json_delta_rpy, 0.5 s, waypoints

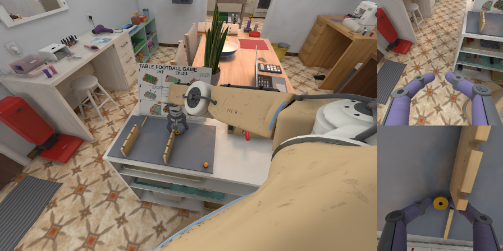R 511 -338 24, 0 0 -100, 69 72 0, 29, tips 0 -22 146, 0 23 147. L 407 383 215, 63 -44 -64, -57 -82 0, 17, tips 0 17 146, 0 -17 146. Base. Head -40 48. Camera 79 -49 654, 51 -43 -74, -64 -77 0

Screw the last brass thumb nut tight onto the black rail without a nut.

{"right": {"position": {"x": 0.2, "y": 0.0, "z": -0.2}, "grip": 0.06, "thumb": {"thumb_x": 0.0, "thumb_y": 9.6, "thumb_z": -2.5}, "index": {"index_x": 0.0, "index_y": -12.2, "index_z": -2.9}}, "left": {"position": {"x": 0.1, "y": -0.1, "z": 0.0}, "thumb": {"thumb_x": 0.0, "thumb_y": 0.2, "thumb_z": 0.1}, "index": {"index_x": 0.0, "index_y": -0.3, "index_z": 0.1}}, "base": {"forward": -0.1, "left": -0.1, "turn_left": 0.0}}
